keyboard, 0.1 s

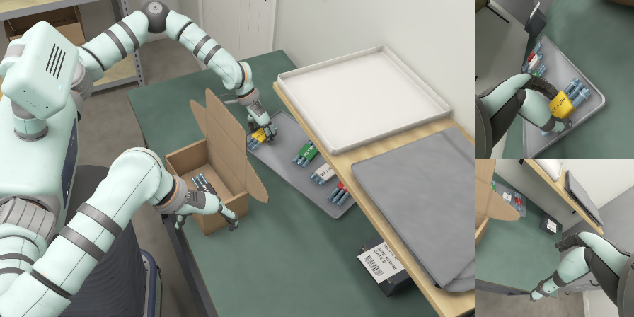R -55 717 437, 0 100 0, 100 0 7, 81, tips 13 -10 103, 18 89 104, 3 90 105. L 78 992 925, 5 100 7, -75 -1 66, 50, tips 12 -8 104, 18 -70 105, 4 -70 105. Base. Camera 1856, 1 77 64, 100 -1 0

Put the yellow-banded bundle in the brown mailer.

L> d1 r4 x1
